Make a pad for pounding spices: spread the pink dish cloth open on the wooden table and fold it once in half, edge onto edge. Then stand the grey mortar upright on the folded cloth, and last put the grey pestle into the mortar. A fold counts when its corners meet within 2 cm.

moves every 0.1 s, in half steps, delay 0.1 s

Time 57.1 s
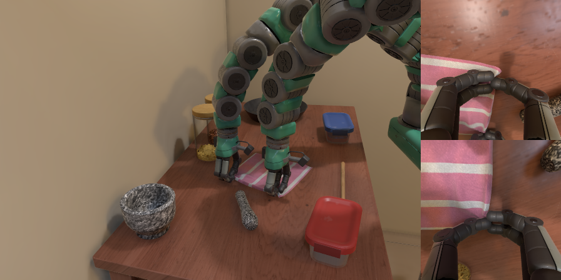C524 R506622463500600500444500417000t500492629i512502630m488501630e550507469 L538622442500600500445500417000t500508629i512497630m488496630e560504408

Ri500495497 Lm500505498
Rt500501498i500501499m500502499 Lt500499498i500499499m500499499
Rt500491500i500513500m500513500 Lt500509500i500488501m500489501
Rt500485502i500520501m500521501 Lt500515501i500482501m500482501
Rt500485502i500518501 Lt500515502i500483501m500484501
Lt500509501m500490500
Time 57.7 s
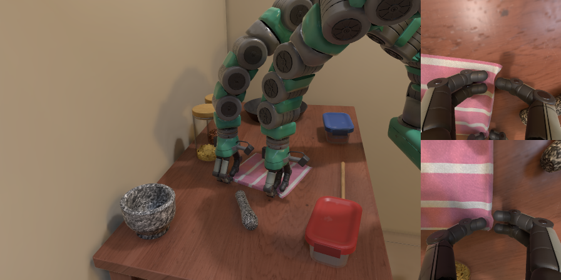C524 R506622463500600500444500417022t500479630i512518631m488518631e550507468 L538622442500600500445500417022t500521630i512482631m488482631e560504408

Rm500505500
Lt500501499
Rt500500499
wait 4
R500496500 L500496500
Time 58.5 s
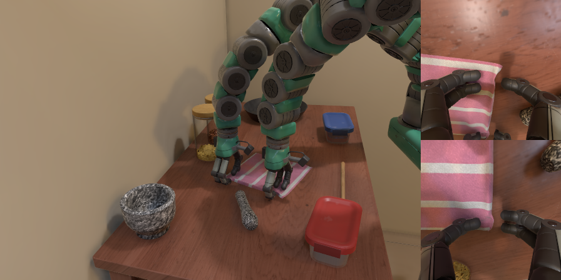C524 R506622463500600500444500417030t500476629i512522631m488523631e550507469 L538622442500600500445500417030t500524629i512477631m488477631e560504408

R500490500 L500490500
R501480502 L501480502
R505474507 L505474507
R513470521 L514468518
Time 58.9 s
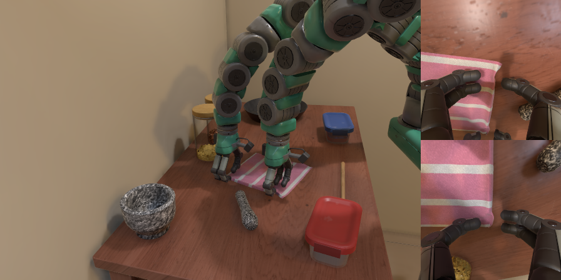C524 R506618463500600500444500417030t500476629i512522631m488523631e551504469 L538619442500600500445500417030t500524629i512477631m488477631e561501407

R522468536 L523466534
R534470555 L536468554
R545472570 L546474572
R554480581 L553482584
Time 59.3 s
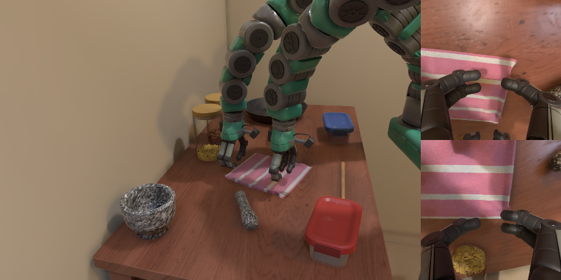C524 R514612475500600500444500417030t500476629i512522631m488523631e557496478 L546612453500600500445500417030t500524629i512477631m488477631e567495416

R554488586 L556488587
R559496588 L559496588e534498575
R554502586 L556504585
R551510578 L550508577
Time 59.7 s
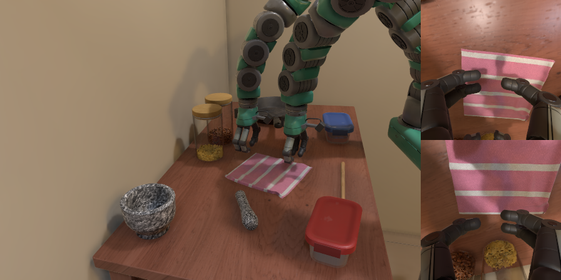C524 R526611493499600500444499417030t500476629i512522631m488523631e565490492 L558611472500600500445500417030t500524629i512477631m488477631e574494432

R543508566 L543508566
R530506546 L531506548
R519504529e508500514 L517504530
R508502514 L508502514
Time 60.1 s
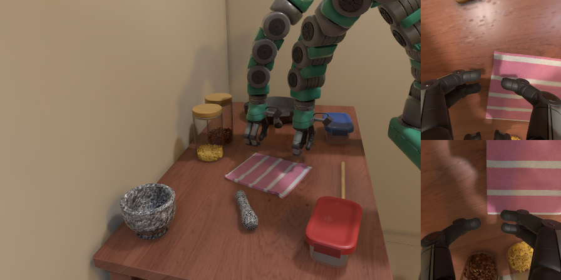C524 R533612504500600500444500417030t500476629i512522631m488523631e568490501 L565612483500600500445500417030t500524629i512477631m488477631e579495443

R502500504
hold
hold
R502510499500502500500 L502510495500504500500
R507520497500504500500 L505520491500506500500
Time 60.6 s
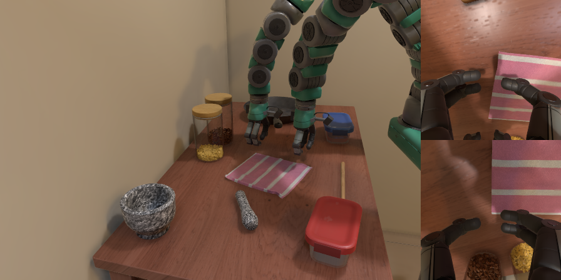C524 R534612504500600500444500417030t500476629i512522631m488523631e568490501 L566612483500600500445500417030t500524629i512477631m488477631e579495443

R514532496500508500500 L507532486500506500500
R516538496500508500500 L511538485500508500500
R511536495500506500500 L510538487500508500500
R507532497500504500500 L505532491
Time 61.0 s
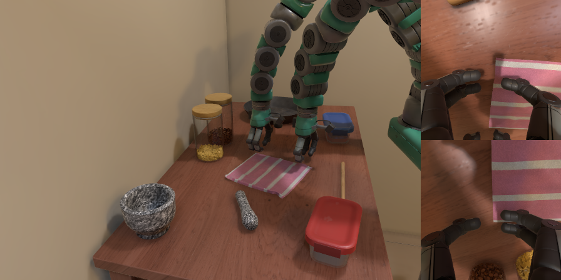C524 R536619504500600500441500419030t500476629i512522631m488523631e567494500 L567618481500600500441500420030t500524629i512477631m488477631e578498444

R504524498 L503522497
R503514501 L500514500
R503506501
Ri500501500 Lt500500501
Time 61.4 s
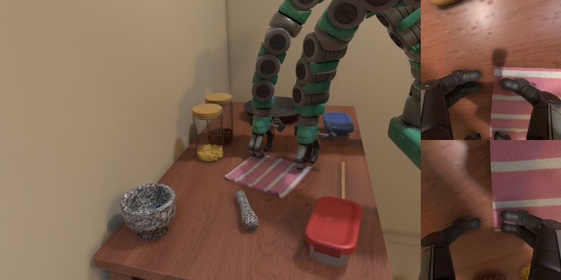C524 R537623503500600500439500421030t500476629i512522630m488523630e565497500 L568624479500600500439500421030t500524629i512477630m488477630e577502445

hold
R502504499i500501501
Lm500499501
R502506499 Lt500501502i500500501
Ri500502501m500501501
R503506501m500501502
hold
Ri500502502 L499506503m500499501
Ri500502502
Ri500503502 Li500500501
hold
Rt500503501i500499502m500498502 Lt500499502i500503501m500502501
Rt500505500i500496501m500496501 Lt500496501i500505501m500505501
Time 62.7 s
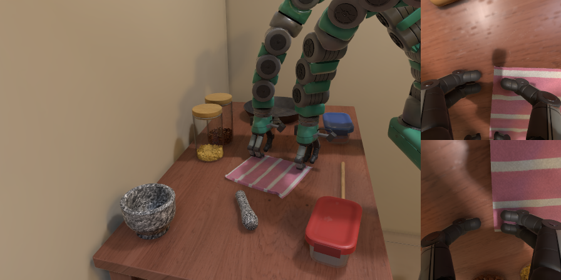C524 R537623503499600500439500421029t500476629i512522630m488523630e565497500 L568624479500600500439500421029t500524629i512477630m488477630e577502445

Ri500496501m500496501 L500504500i500505500m500505500
Rt500504500i500495501m500495501 L500504500t500497500i500505500m500505500
Ri500496501m500496501 Lt500498500i500505500m500505500
Rt500502500i500496501m500496501 Lt500498500i500505500m500505500
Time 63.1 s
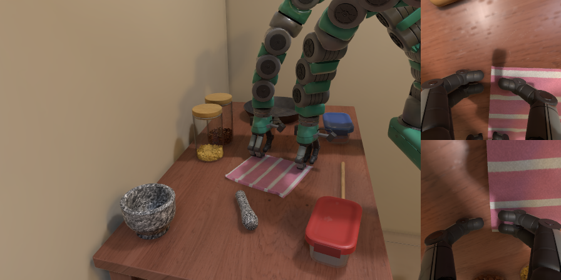C524 R537624503500600500439500421019t500481629i512517630m488517630e565497500 L568624479500600500439500421019t500519629i512483630m488483630e577502445

Rt500503500i500496501m500496501 Lt500498501i500504501m500504501
Rt500503500i500496501m500496501 Lt500497501i500504501m500504501
Rt500504500i500496501m500496501 Lt500497501i500504501m500504501
Rt500504500i500496501m500496501 Lt500496501i500505500m500505500
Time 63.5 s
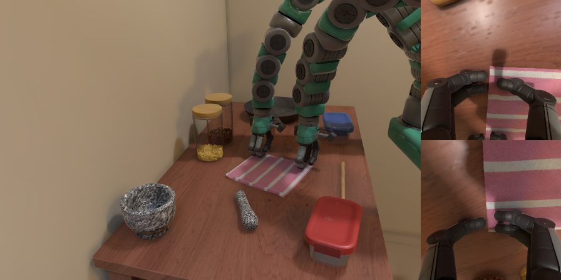C524 R537624503500600500439500421010t500484629i512512630m488512630e565497500 L568624479500600500439500421011t500516629i512488630m488488630e577502445

Rt500504500i500496501m500496501 Lt500496501i500505500m500505500
Rt500504500i500496501m500496501 Lt500496501i500505500m500505500
Rt500504500i500496501m500496501 Li500505500m500505500
Rt500504500i500496501m500496501 Lt500497500i500505500m500505500
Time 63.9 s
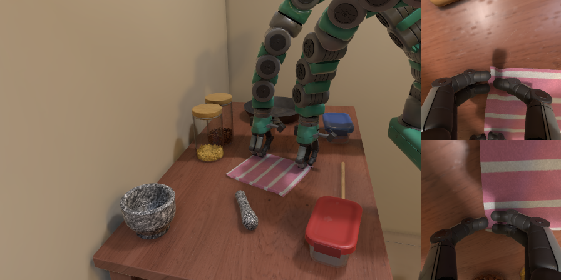C524 R537624503500600500439500421002t500488629i512507630m488508630e565497500 L568624479500600500439500421002t500512629i512492630m488493630e577502445

Rt500505500i500496501m500496501 Lt500496500i500505500m500505500
Rt500505500i500495501m500495501 Lt500501500i500505500m500505500
Rt500501499i500499500m500499500 Lt500499500i500501500m500501500
Rt500505497i500496498m500498498 Lt500497498i500502498m500503498
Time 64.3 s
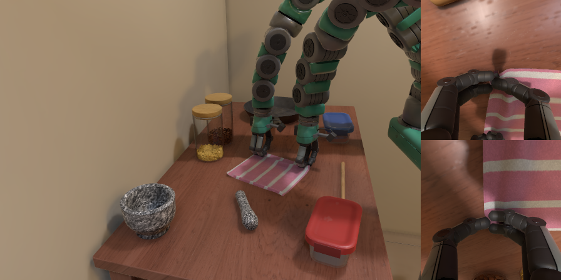C524 R537623503500600500439500421000t500491630i512505631m488503631e565497500 L568623479500600500439500421000t500510629i512497631m488496631e577502445

Rt500507495i500494497m500496497 Lt500494497i500503497m500504497
Rt500508495i500494497 L500504500t500494497m500505497
Rt500507496 Li500503498
L501504502
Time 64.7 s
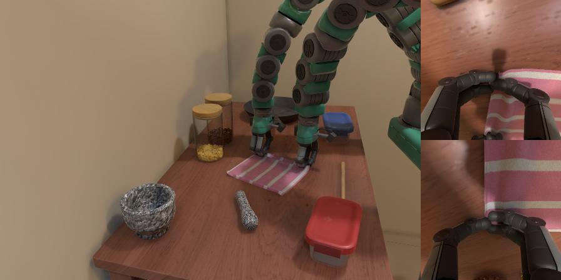C524 R537624503500600500439500421000t500492629i512504630m488500629e565497500 L568624479500600500439500421000t500507627i512500628m488499628e577502445

Lm500503500
hold
R502508499 L500504500
hold
hold
R503506501
hold
hold
R502508499
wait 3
R501500497 L497496499
R500490496 L497486497
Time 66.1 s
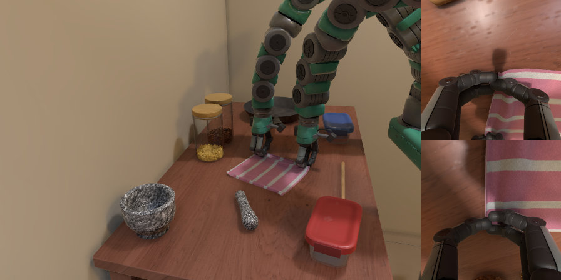C524 R537624503500600500439500421000t500492629i512504630m488500628e565497500 L568624479500600500439500421000t500507627i512500628m488499628e577502445

R495472489500502500500 L489470489500502500500
R488456481 L481454482i500502500
R477446471500502500500 L474446470500502500500t500496499
R469444463500504500500 L468446459500504500500i500503499m500502499
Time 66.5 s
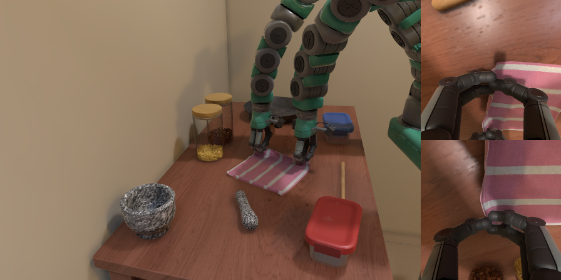C524 R534615499500600500438500421000t500493629i512504630m488500629e567492496 L564615475500600500438500421000t500506627i512500629m488500629e577496437

R464448457500506500500 L460448452500506500500
R460456452500506500500 L456456447t500496498i500504498m500503498
R458474448 L455476441497504499500m500503499
R455490445500504500500 L453492440497506499500
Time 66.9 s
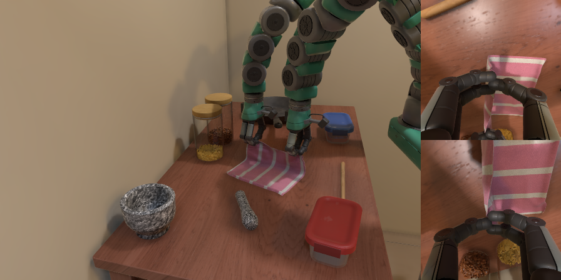C524 R526606489500600500435500424000t500493629i512504630m488500629e566487487 L555606464500600500435500424000t500505628i512500629m488501629e573491423

R455510445500506500500 L451510441500506500500
R458528446 L454526443500504500500
R459538450498502501500 L458536448
R463542455 L463542453
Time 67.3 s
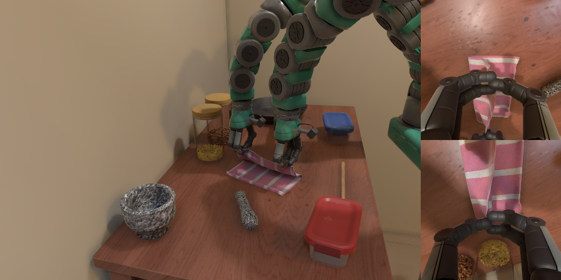C524 R516611478501600500433501426000t500493629i512504630m488500629e558494478 L545610452500600500433501426000t500505628i512500629m488501629e566495413

R468540461 L468542461
R473538468 L473538468
R482532477 L481530476
R487526484501500502500 L487524484e489522489
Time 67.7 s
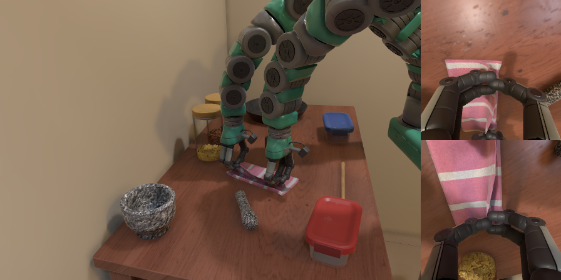C524 R511618471501600500433500426000t500493629i512504630m488500629e554501474 L539618445500600500433500426000t500505628i512500629m488501629e562500410

R492518491 L493518490
R498512494 L498512494
hold
hold
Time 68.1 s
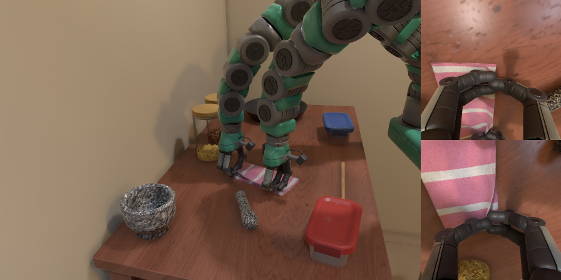C524 R509622469500600500433500426000t500493629i512504630m488500629e552505472 L538621443500600500433500426000t500505628i512500629m488501629e560503408

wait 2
Rt500504497i500496498m500500499 Lt500498499i500502499m500500499
Rt500497499i500504499m500508501 Lt500505501i500493501m500492501
Rt500489500i500513500m500517502 Lt500513502i500484501m500483501
Rt500486502i500515501m500517502 Lt500516503i500483501m500483501
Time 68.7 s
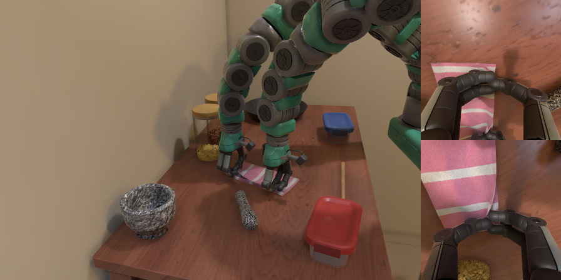C524 R509621469500600500433500426000t500492628i512506630m488504629e552505472 L538621443500600500433500426000t500507628i512497630m488497629e560503408

Rt500489501i500512501m500513501 Lt500511501i500486501m500486501
hold
hold
hold
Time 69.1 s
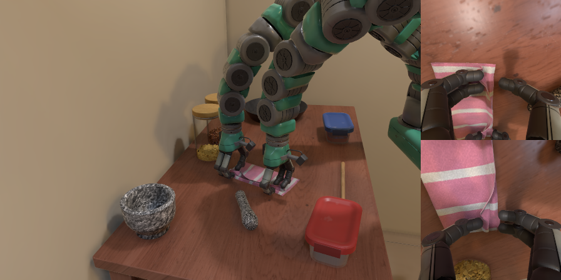C524 R509621469500600500433500426024t500478629i512520631m488520631e552505472 L538621443500600500433500426024t500521629i512480631m488481631e560503408

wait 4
R498500501 L499500498
R494498501 L498498496
R488494498 L497494493
R481490497 L494490485
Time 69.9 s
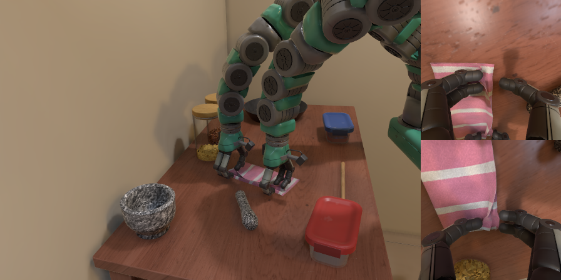C524 R509621469500600500433500426025t500478629i512520631m488520631e551505472 L537621443500600500433500426024t500521630i512480631m488480631e560503408

R478490494 L492490482
R478496490 L490496481
R483504490 L488504483
R488510492 L492512486
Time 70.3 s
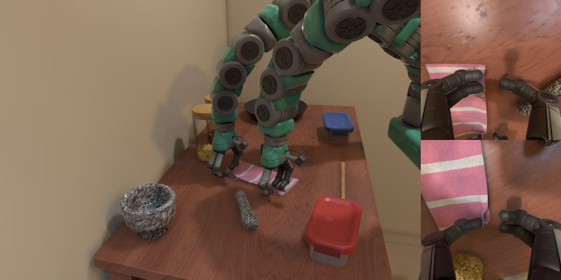C524 R504620467500600500433500426025t500478629i512520631m488520631e549506472 L535620439500600500433500426024t500521630i512480631m488480631e560502404

R491514493 L494516492
R493516494 L495516493
R496512495 L496512495
hold
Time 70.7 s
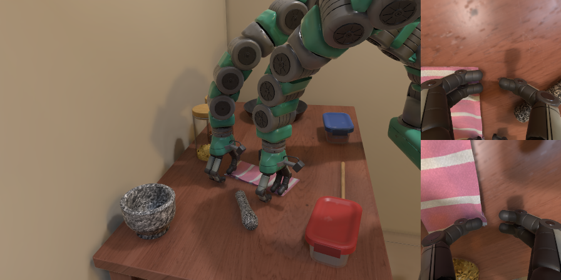C524 R502623466500600500433500426025t500478629i512520631m488520631e547509471 L534623437500600500433500426024t500521630i512480631m488480631e558505403

R500492500 L500490500
R501474502 L500472500
R505456502 L502456506
R511442506 L507442512
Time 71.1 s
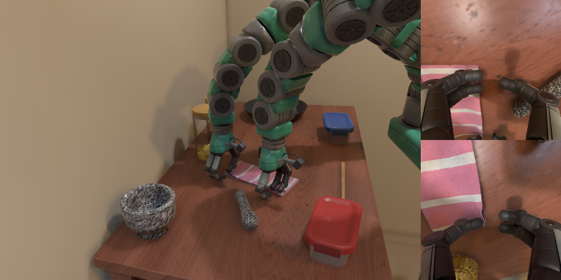C524 R502619466500600500433500426025t500478629i512520631m488520631e548507471 L534619437500600500433500426024t500521630i512480631m488480630e559503403

R519430509 L510432519
R525426513 L511426526
R527436512 L512434523
R521450508 L510450518
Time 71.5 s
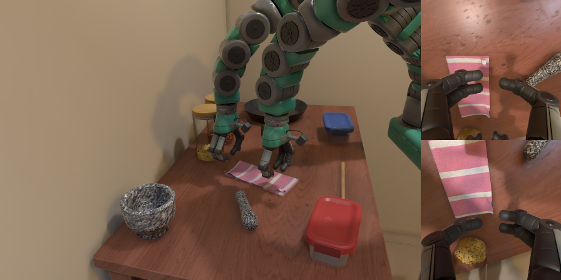C524 R507605468499600500433499426025t500478629i512520631m488520631e555496472 L537604441500600500433500426024t500521630i512480631m488480630e564494402

R513470505 L505470511
R505488502 L502488506
hold
L502502499
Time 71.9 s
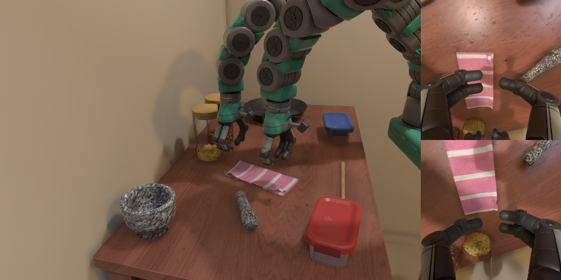C524 R509599469500600500433500426025t500478629i512520631m488520631e559490473 L538599443500600500433500426024t500521630i512480631m488480630e567489403

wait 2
Lt500501500m500499500
Lt500511507i500490507m500489507
Lt500537512i500463513m500463513
Lt500563503i500435505m500435505
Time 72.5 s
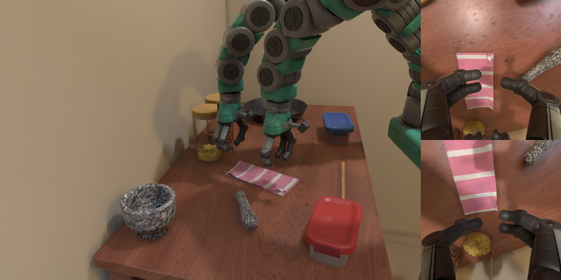C524 R509599469500600500433500426025t500478629i512520631m488520631e559490473 L538599443500600500433500426037t500528634i512474635m488474635e567489403

Lt500565490i500433491m500433491
Li500456486m500456486
Lt500522488i500478488m500478488
Lt500508494
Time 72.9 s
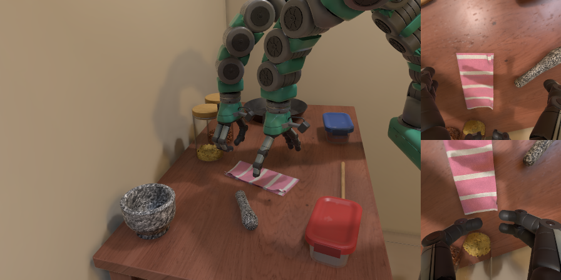C524 R509599469500600500433500426025t500478629i512520631m488520631e559490473 L538599443500600500433500426126t500597630i512403633m488403632e567489403

hold
hold
Rt500494507i500506506m500506506
Rt500479515i500523515m500523515
Rt500462516i500541516m500542516
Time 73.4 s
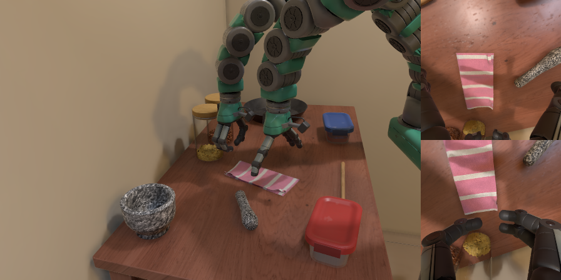C524 R509599469500600500433500426027t500477631i512521632m488521632e559490473 L538599443500600500433500426126t500602626i512397629m488397628e567489403

Rt500458509i500545508m500545508
Rm500531501
Rt500482498i500515498
Rm500505499
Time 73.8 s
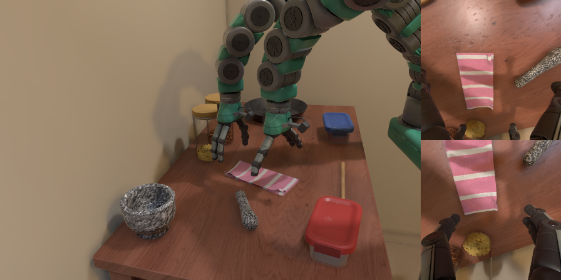C524 R509599469500600500433500426119t500433647i512569647m488569647e559490473 L538599443500600500433500426126t500602626i512397629m488397628e567489403

hold
Rt500505500i500497500m500497500 L497498499t500497502i500503502m500503502
R505494507500504500500t500512500i500491500m500491500 L490496496500502500500t500495505i500506504m500506504
R510484513500506500500t500512500i500488500m500488500 L476490490i500505503
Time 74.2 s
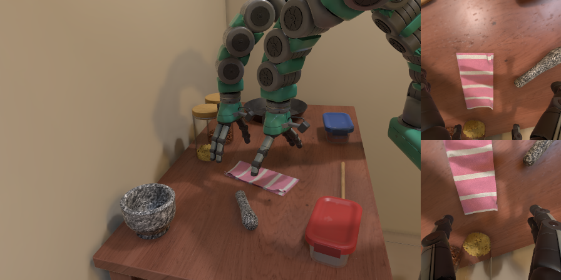C524 R509599469500600500433500426126t500426646i512573647m488573647e559490473 L538599443500600500433500426126t500601626i512398629m488398629e567489403

R517470525500510500500t500510500i500489500m500489500 L458482483501500502500t500500501i500501500m500501500
R522458536500516500500t500507500i500489500m500489500 L440474476502500504500t500495504i500503502m500504503
R530444550500522500500t500505500i500489500m500489500 L419472469503502503500t500499501i500501501m500501501
R538438558500526500500t500505500i500489500m500489500 L411476464503504503500i500501500
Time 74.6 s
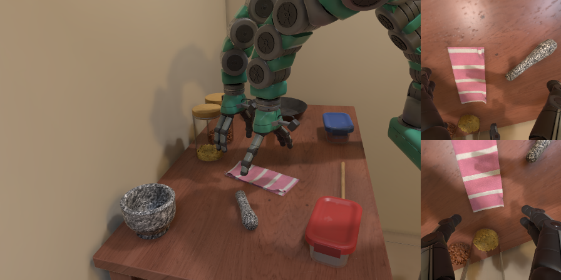C524 R513593474500600500427500432101t500441646i512558647m488558647e563484477 L529595439499600501432500426126t500597630i512403632m488403632e565489401

R544434564499528498500t500506500i500496500m500496500 L402480459502502506500t500501499
R546436567499526498500t500507500i500495500m500496500 L400484458502502506500
R548444571501522497500t500508500i500496500m500496500 L400490458502502506500
R548454571501518497500t500501500i500496500 L398492459503502507500
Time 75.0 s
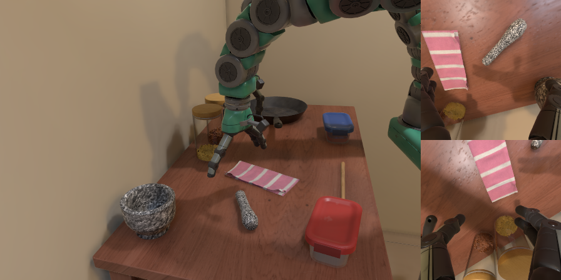C524 R522579488499600500415499447085t500447646i512549647m488549647e574473486 L508591431498600504431502428126t500596631i512405633m488404633e559492400

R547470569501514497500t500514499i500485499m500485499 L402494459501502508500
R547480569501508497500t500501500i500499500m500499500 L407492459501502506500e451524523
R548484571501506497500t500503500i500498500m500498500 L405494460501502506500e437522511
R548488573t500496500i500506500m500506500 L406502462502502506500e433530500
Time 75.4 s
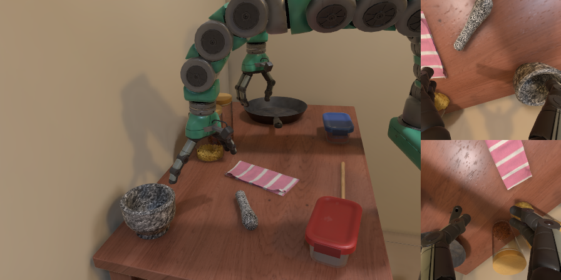C524 R533571505499600500410499456068t500456646i512541647m488541647e586464498 L485588421495600507429501429126t500596631i512405633m488404633e546500407

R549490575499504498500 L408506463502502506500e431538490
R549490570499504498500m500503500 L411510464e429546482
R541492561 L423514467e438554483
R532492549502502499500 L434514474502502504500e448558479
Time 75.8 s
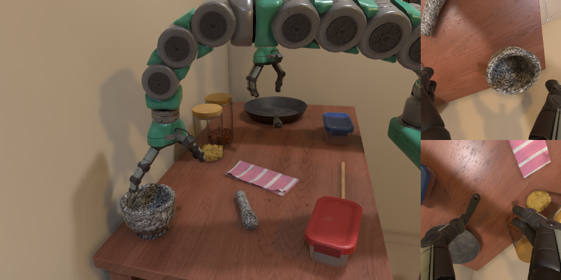C524 R543569519500600500409499459074t500453646i512545647m488545647e593462506 L467589415493599508429500430126t500596631i512405633m488404633e534507405

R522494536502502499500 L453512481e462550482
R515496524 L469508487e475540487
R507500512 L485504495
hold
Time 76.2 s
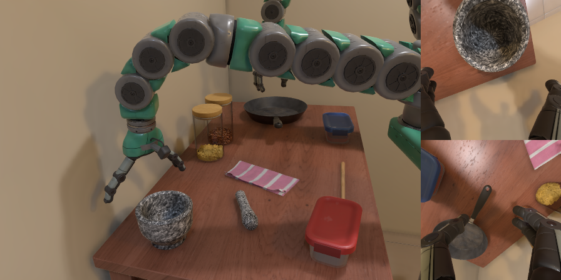C524 R548568527500600500408500460075t500453646i512545646m488545647e597461512 L456592411492599508428500431126t500596631i512405633m488404633e525519403

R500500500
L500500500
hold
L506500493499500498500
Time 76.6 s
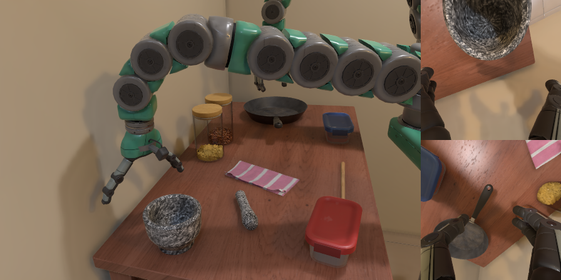C524 R549568527500600500408500460075t500453646i512545646m488545647e598461512 L456592410491599509428500431126t500596631i512405633m488404633e525519402

L516500487498500496500
L530500474496500495500
L546500465492500492500
L550498459491500493500
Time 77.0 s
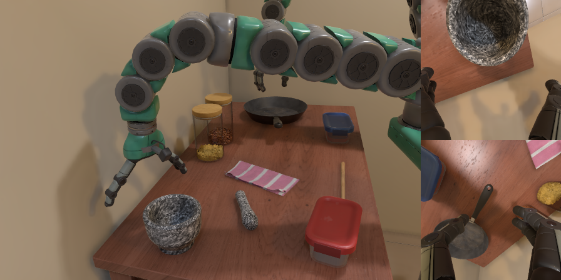C524 R549568527500600500408500460075t500453646i512545646m488545647e597461512 L461592406494600506428500431126t500596631i512405633m488404633e528512400

L550498459492500492500
L542502467494500492500
L527498477495500493500
L515500489
